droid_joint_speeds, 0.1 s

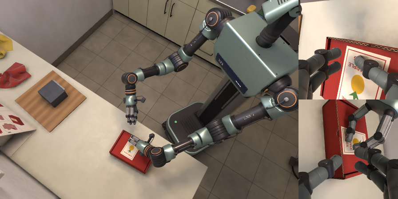R joints 23 4 78 57 -80 -44, 604 -84 143, 28 78 -55, 59 31 74, 17, tips 0 -18 145, 12 17 146, -12 17 147. L joints 38 -8 51 36 -76 -57, 645 4 97, 17 -68 -72, -49 57 -66, 19, tips 0 18 146, 12 -18 147, -12 -18 147. Torso joints 783. Base. Camera 793 262 1244, -27 -35 -90, -87 48 8

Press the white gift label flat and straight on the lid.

[-0.01, 0.00, 0.02, 0.00, 0.00, 0.01, 0.86, 0.000, 0.000, 0.000, 0.000, 0.000, 0.000, 0.000, 0.000, 0.000, -0.01, -0.03, 0.18, -0.05, -0.13, 0.12, 0.75, 0.000, 0.018, 0.001, 0.000, 0.000, 0.000, 0.000, 0.000, 0.000, 0.001, 0.000, 0.000, 0.00]
